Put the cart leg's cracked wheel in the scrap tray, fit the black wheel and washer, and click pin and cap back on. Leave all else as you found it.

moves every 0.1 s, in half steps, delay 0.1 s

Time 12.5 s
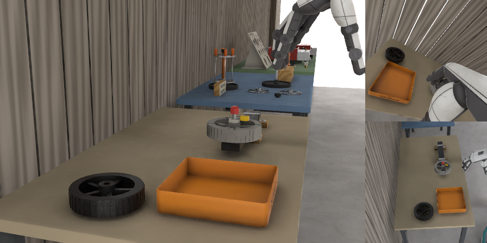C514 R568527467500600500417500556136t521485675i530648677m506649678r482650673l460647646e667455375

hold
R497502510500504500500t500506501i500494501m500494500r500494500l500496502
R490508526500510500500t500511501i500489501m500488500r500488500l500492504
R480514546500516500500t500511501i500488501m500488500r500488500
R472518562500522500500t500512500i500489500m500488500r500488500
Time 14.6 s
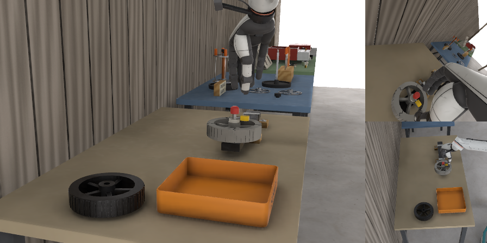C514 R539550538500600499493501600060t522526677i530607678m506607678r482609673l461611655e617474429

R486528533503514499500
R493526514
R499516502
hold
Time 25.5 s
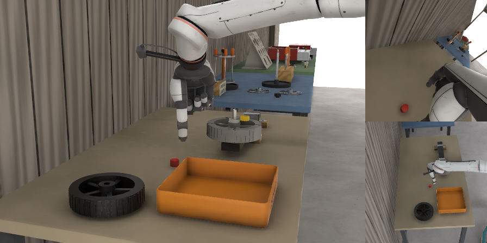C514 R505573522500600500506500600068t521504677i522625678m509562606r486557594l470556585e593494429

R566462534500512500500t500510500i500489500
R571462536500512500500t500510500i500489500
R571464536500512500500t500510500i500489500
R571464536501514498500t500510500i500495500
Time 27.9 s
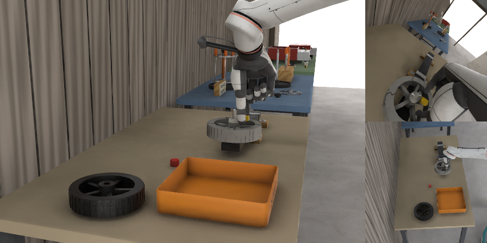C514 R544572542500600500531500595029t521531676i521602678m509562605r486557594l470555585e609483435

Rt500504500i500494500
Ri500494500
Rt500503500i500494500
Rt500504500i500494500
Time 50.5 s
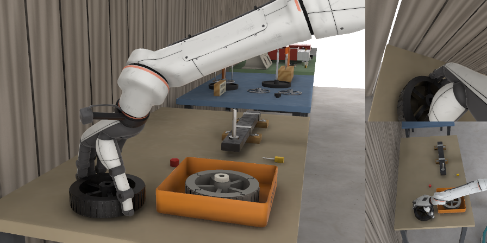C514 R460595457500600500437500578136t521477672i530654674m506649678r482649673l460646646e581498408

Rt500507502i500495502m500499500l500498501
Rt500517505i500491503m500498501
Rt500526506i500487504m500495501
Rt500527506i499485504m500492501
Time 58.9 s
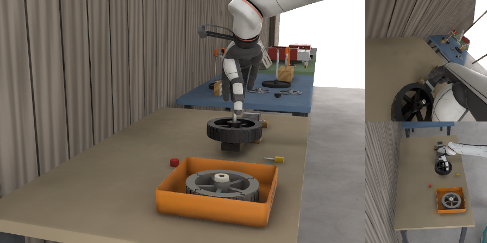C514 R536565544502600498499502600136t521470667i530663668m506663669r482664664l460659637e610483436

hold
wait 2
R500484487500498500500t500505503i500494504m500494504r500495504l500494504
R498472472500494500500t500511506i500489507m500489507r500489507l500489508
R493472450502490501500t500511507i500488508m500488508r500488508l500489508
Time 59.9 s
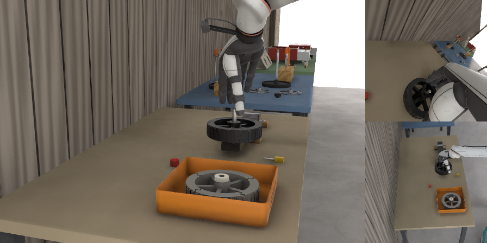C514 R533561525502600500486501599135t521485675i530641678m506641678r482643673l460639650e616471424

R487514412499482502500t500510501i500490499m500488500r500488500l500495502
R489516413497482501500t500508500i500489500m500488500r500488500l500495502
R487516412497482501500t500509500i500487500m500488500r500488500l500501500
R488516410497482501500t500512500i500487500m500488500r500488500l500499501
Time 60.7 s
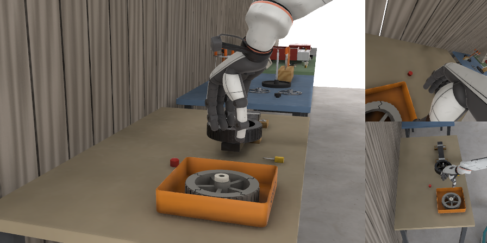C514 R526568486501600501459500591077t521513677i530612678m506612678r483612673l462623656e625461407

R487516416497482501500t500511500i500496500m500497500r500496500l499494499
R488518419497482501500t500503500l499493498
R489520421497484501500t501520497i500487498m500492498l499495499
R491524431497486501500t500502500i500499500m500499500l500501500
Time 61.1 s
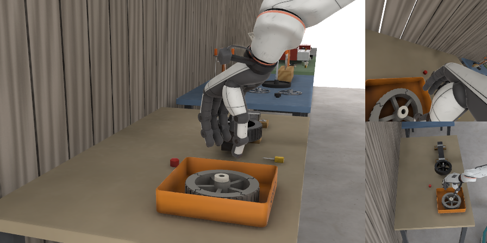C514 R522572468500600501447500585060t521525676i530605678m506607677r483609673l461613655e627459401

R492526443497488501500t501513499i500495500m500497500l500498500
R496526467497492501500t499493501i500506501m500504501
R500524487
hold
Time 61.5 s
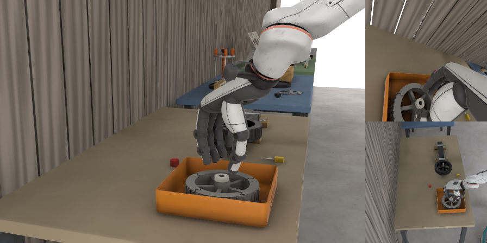C514 R521578459500600500442500581058t521528676i530606678m506608678r483609673l461612655e626459400

R503502499
hold
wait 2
R502498501
R503498504
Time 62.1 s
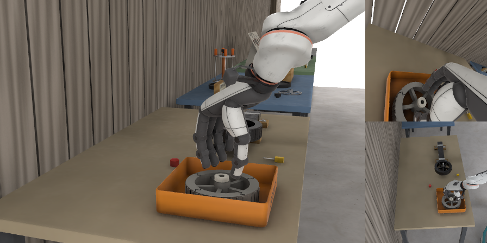C514 R521579459500600499442500582061t521525676i530608678m506608678r483609673l461612655e626459400

hold
hold
hold
R500510504t500505500i500495500m500495500r500495500l500495500
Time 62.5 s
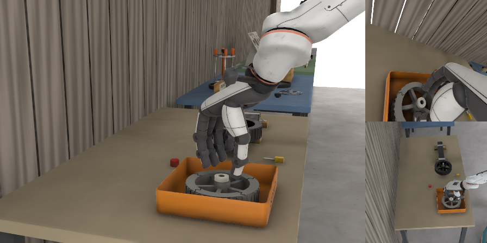C514 R521579460500600499442500582061t521525676i530608678m506608678r483609673l461612655e626459400

R498524508
R499528506t500505500i500495500m500495500r500495500l500495500
R502522501t500504500i500495500m500495500r500495500l500495500
R503510499t500503500i500495500m500495500r500495500l500495500
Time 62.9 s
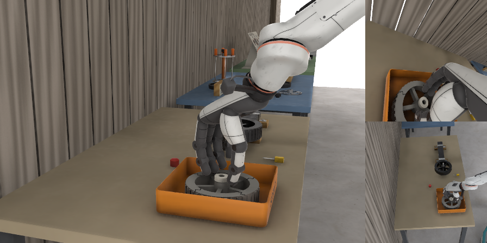C514 R520584461500600499442501581049t521531676i530601678m506602678r483602673l461605655e623461402

Rt500503500i500495500m500495500r500495500l500495500
Rt500504500i500495500m500495500r500495500l500495500
Rt500504500i500495500m500495500r500495500l500495500
Rt500504500i500495500m500495500r500495500l500495500
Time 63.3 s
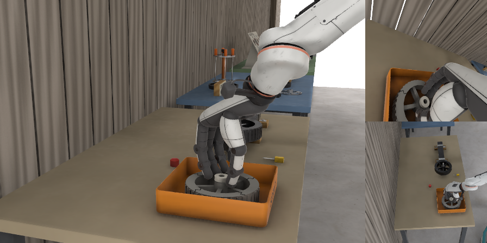C514 R520584461500600499442501582038t521535676i530594678m506595678r483595673l460598655e622461402

Rt500504500i500495500m500495500r500495500l500495500
Rt500504500i500495500m500495500r500495500l501495500
Rt500504500i500495500m500495500r500495500l501494500
Rt500504500i500495500m500495500r500495500l500495500
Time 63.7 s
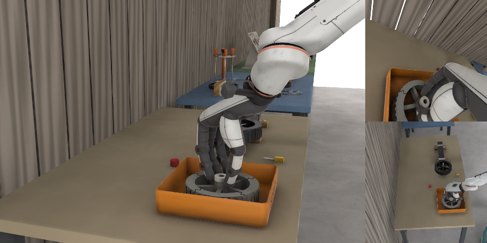C514 R520584461500600499442500582028t521539677i530588678m506589678r483589673l461592655e622461402

Rt499500500i500495500m500495500r500495500l500495500
Rt500499500i500495500m500495500r500495500l500495500
Rt500502500i500499500m499500500r500495500l500495500
Rt501508499i500498499m500501500
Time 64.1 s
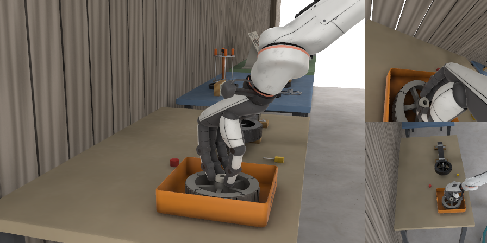C514 R520584461500600499442500582024t521539677i530584679m505584678r483583673l461585655e623461402

Rt501513497i500497498m500500499
R504496502t501515497i500494498m501497499
R504494502t501512497m500496498
R502490501t500511497i499492498m500494498r500498500l500499500
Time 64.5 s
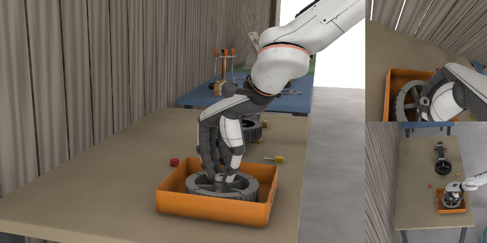C514 R520584461500600499442500581020t522544676i530584678m505587678r483581673l461583655e623461402

R503480504
R505466513502502501500i499493498m501494498
R509460537500508500500
R514460562500514500500
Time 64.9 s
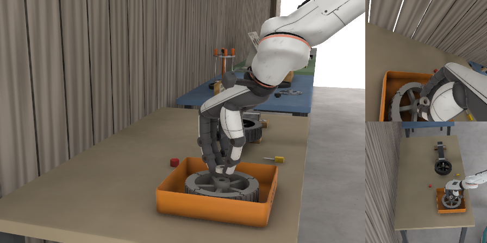C514 R521578465500600500444500583019t522544676i530583678m505586678r483579673l461582655e625460402

R517464581500516500500
R519466591500518500500
R519468595500520500500
R520468598502522501500
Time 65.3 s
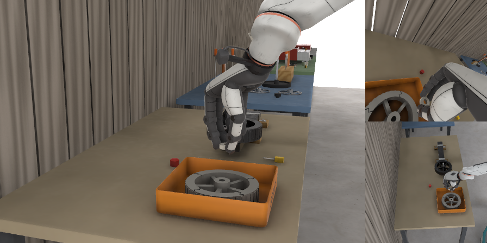C514 R525571484500600499456501590019t522544676i530583678m505586678r483579673l461582655e624461407

R520468598503522499500
R521470601503520499500
R520470603502520501500
R521468601502522501500
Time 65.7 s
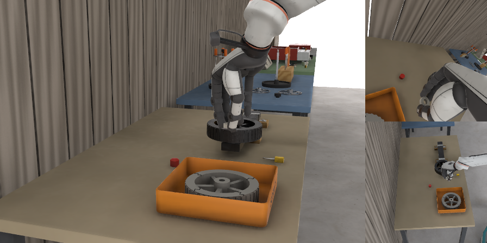C514 R529565506500600499471501596019t522544676i530584678m505586678r483579673l461582655e621465415

R520468598503522499500
R519470600503522499500
R519474600503520499500
R518480597503520499500
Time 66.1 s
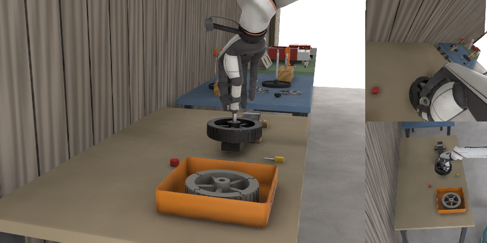C514 R533559528500600498487502599019t522544676i530584678m505586678r483579673l461582655e616472425

R517492590504520502500
R515506576504516502500
R510520549503510499500
R503530521503504499500
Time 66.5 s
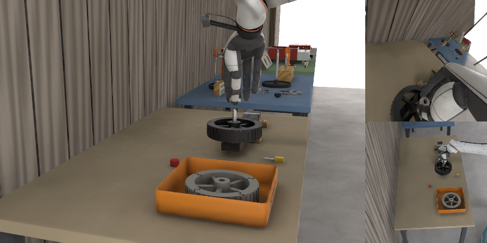C514 R537560545500600499499501600019t522544676i530584678m505586678r483579673l461582655e612481435

R501522503
hold
hold
hold
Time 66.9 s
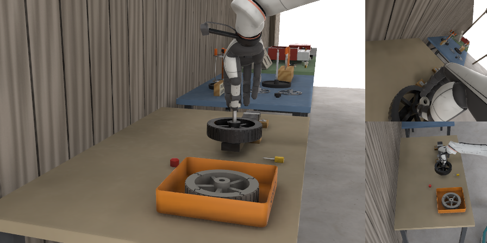C514 R537563545500600500499500600019t522544676i530584678m505586678r483579673l461582655e611482436

hold
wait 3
R502498496
hold
R501498498
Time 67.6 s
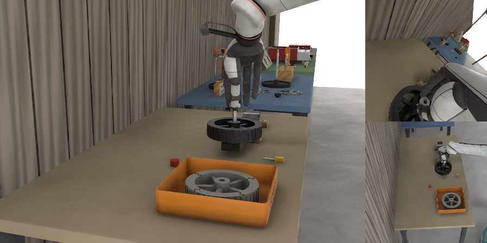C514 R536563545500600500499500600019t522544676i530584678m505586678r483579673l461582655e611482435

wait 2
R502500496
R502502496503500499500t499510497m501494497
R500502496
R500502496503500499500
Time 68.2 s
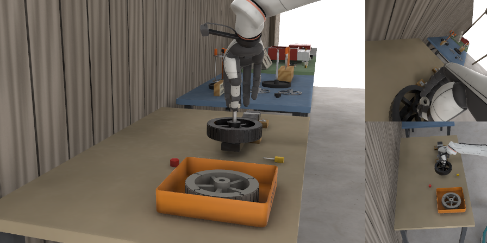C514 R536564545501600501499499600020t522543676i530583678m506585678r483579673l461582655e611481435

R499502497503500499500
R501506498
R501510498
R501514498
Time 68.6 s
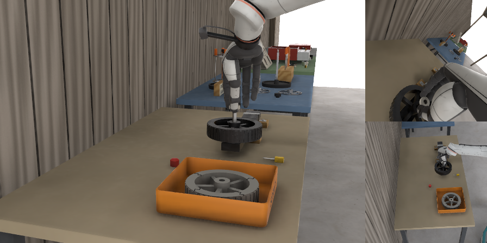C514 R536565545501600502499498600020t521543676i530583678m506585678r483579673l461582655e611482435

R501516498
R501520498
R501524498
R501522498
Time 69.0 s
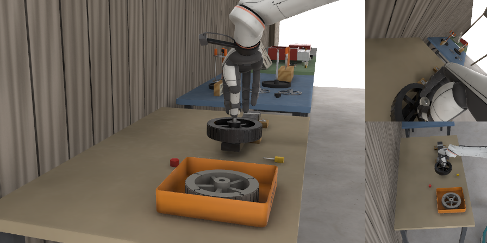C514 R536570545501600502499498600020t521543676i530583678m506585678r483579673l461582655e610483436

R501520498
R501514498
hold
hold
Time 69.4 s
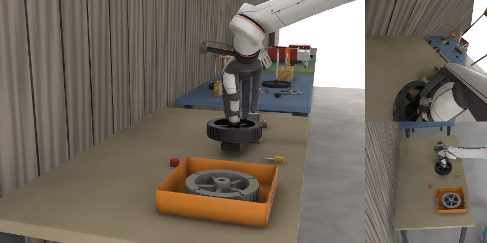C514 R536574545501600502499498600020t521543676i530583678m506586678r483579673l461582655e610483436

Rt501512498i500495498m500494498
hold
Rt501506499i500497499m500497499
R503500499t500500499i500500501m501500500
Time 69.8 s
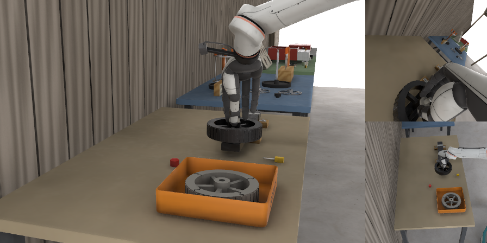C514 R536574545501600502499498600020t521543677i530583678m505586678r483579673l461582655e610483436

Rt500499499i500501500m501501499r500501500l500501500
Rt500498500i499502500m500502500r500502500l500502500
Rt500498500i499503500m500502500r500503500l500503500
Rt500497500i500503500m500502500r500504500l500504500
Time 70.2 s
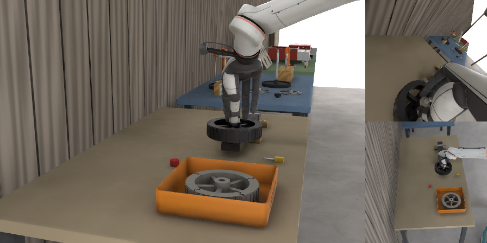C514 R536574545501600502499498600024t521541676i530585678m506588678r483580673l461584655e610483436

Rt500492500i500513500m500509500r500513500l500511500
Rt500490500i500515500m500512500r500517500l499518500
Rt500494500r500514500l500514500
Rm500505500r500509500l501509500
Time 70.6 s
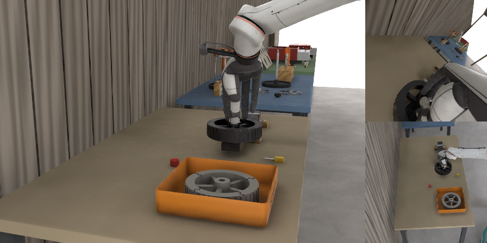C514 R536574545501600502499498600045t521532676i530599678m506598678r483596673l460599655e610483436

R501488498i500501500
R501472498
R501456498
R501444498
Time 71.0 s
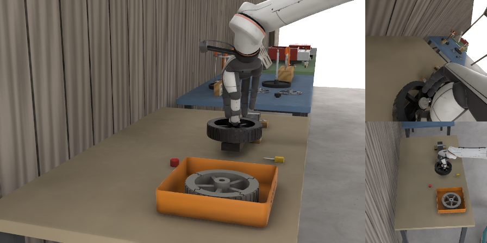C514 R536570545501600502499498600049t521531676i530601678m506601678r483602673l461604655e611482435

R503444499
R503456499
R503476499
R501488498
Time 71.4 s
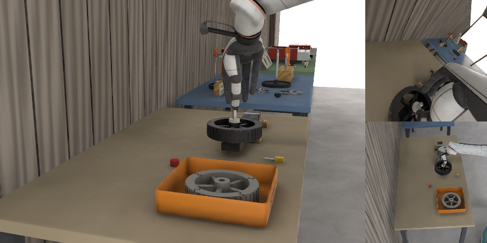C514 R536560545501600502499498600049t521531676i530601678m506601678r483602673l461604655e611481434

hold
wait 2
Rt501499501i500502501m500499500
Rt500489503i498514503m500489495r500493497l500499500
Rt500473503i495530502m501466467r501473481l504480494
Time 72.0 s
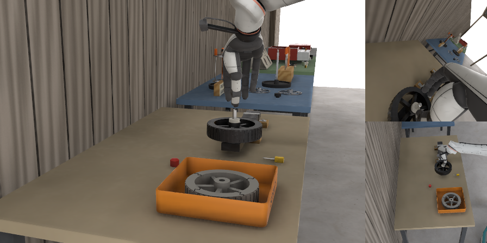C514 R536560545501600502499498600050t521530677i530603679m506600678r483601673l461604655e611481434

Rt500462499i493539497m502465446r502457453l509456472
Rt501466496i497531495m500479446r503465435l508456446
Ri497518496m500493466r502486447l507477441
Ri497506498m501497487r501498476l501496462
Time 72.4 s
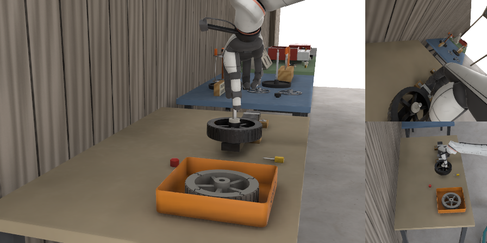C514 R536560545501600502499498600094t521489676i524646677m508563618r485555610l470556613e611481434

Rm501499492r500499495l501500488
Rr500500497l501500497
R509500495500502500500t500505501i500495501r500502495l500500497
R522504486500506500500t500511501i500490501r500502496
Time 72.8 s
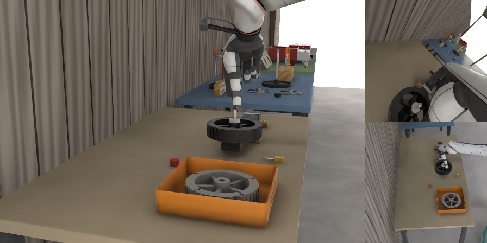C514 R536560545501600502499498600098t522485675i521646677m509562606r486555597l470555587e612480434

R537508478500510500500t500513501i500489500m500500499
R549512468500512500500t500513500i500492499
R558516463499516502500t500512500i500492499
R564518460497518501500t500512500i500488500
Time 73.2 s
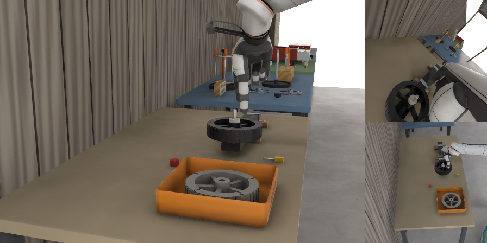C514 R545562539501600502507498600074t522501677i521632678m509562605r486557594l470555585e617473429

R566522460498518499500t500512500i500487500
R563526461498516499500t500511500i500488500
R557534465498514499500t500504500i500495500r500500499l500500499
R549544472498514499500t501522498i502478498m500500497r500501497l500501497
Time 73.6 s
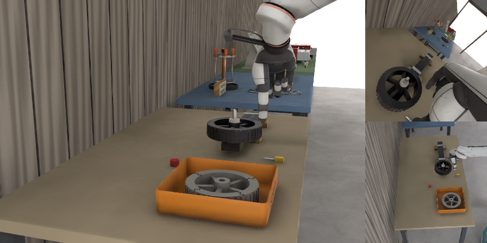C514 R558568531500600501520499598052t522516677i521616678m509562605r486557594l470555585e623467423

R537552478496512498500t500502500i500498500m500501500r500501500l501500500
R528556483t500512499i500489499m500500499r500500499l501500500
R519558487498504499500t499492501i499510501m500500502r500500502l500500501
R512558493500504500500
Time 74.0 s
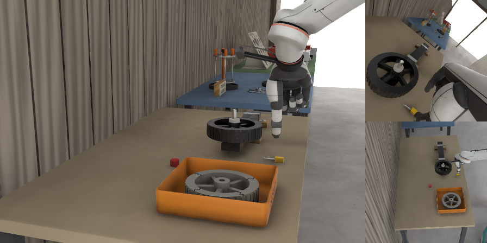C514 R565579526500600500526500596036t522527676i522605677m509562604r486557593l470556584e623467423

R506550496l500500501
R502534496
R502520496
R501506498
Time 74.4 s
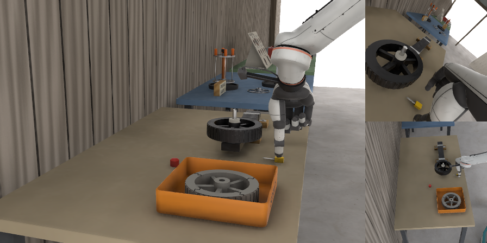C514 R566589525500600500528500596047t521519677i521614678m509562606r486557594l470556585e621470426

hold
hold
hold
R499508497500504500500t500506500i500497500
R499520497500506500500t500508500i500495500
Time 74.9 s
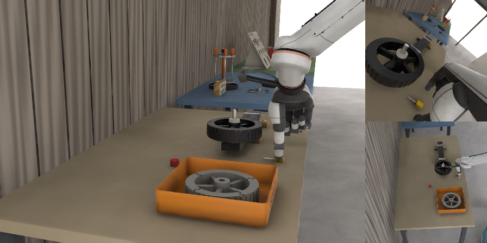C514 R566590525500600500528500596047t521520677i521614678m509562606r486557594l470556585e620470426

R499524497i500495500
R502520496500502500500t500505500i500495500
R504510497t500504500i500495500
Rt500504500i500495500
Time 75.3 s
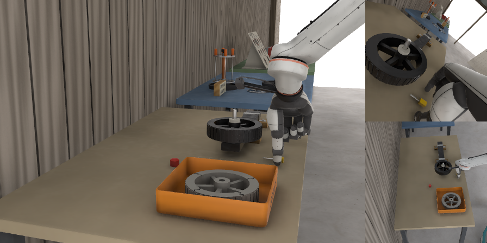C514 R566595525500600500531500595035t521528677i522607678m509562606r486557594l470556585e619472428

Rt500505500i500494500
Rt500505500i500494500
Rt500505500i500494500
Rt500505500i499494500
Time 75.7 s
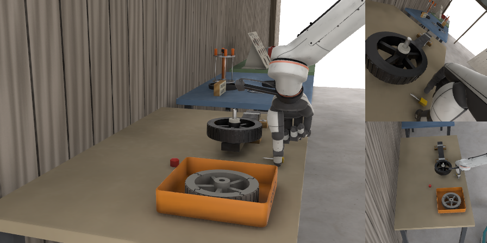C514 R566595525500600500531500595027t521533677i522601678m509562606r486557594l470556585e619472428

Rt500505500i499494500
Rt500506500i500494500
Rt500506500i500493500
Rt500506500i500493500
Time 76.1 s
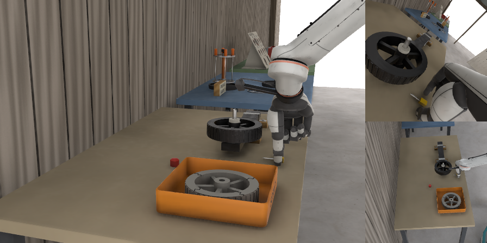C514 R566595525500600500531500595017t521539677i522594679m509562605r486557594l470556585e619472428

Rt500506499i500493499
Rt500506499i501493499
Rt500505500i501494500
hold
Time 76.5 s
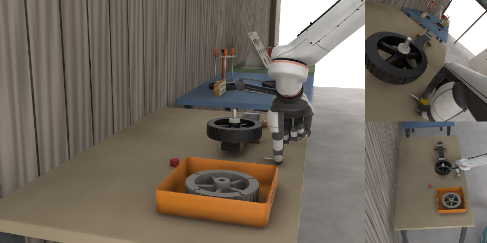C514 R566595525500600500531500595005t522547676i522585678m509562606r486557594l470556585e619472428

Rt499504500i500496500
Rt500505500i501494500
Rt500502499i500498499
Rt501505498i501495498m500500498r500500498l500500498
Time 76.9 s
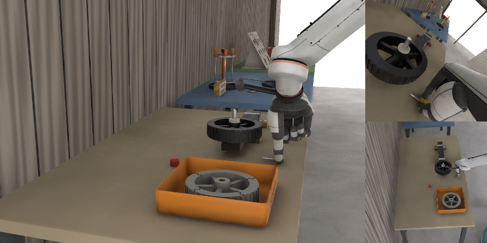C514 R566595525500600500531500595001t521549677i523581679m509562606r486557594l470556585e619472428

Rt501507497i501494497m500499495r500500496l501500496
Rt501507498r500500496
R501494498m500500495r500500496l501501496
R500474500m500500495r500500496l501501496
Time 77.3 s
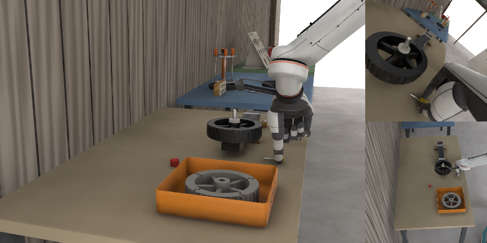C514 R566595525500600500531500595000t522550676i523581678m509561601r486557590l470556581e619472427

R500450500r500500496
R500430500m500500496r500501496l500501497
R500422500m500500496r500501496l500501497
R499416502
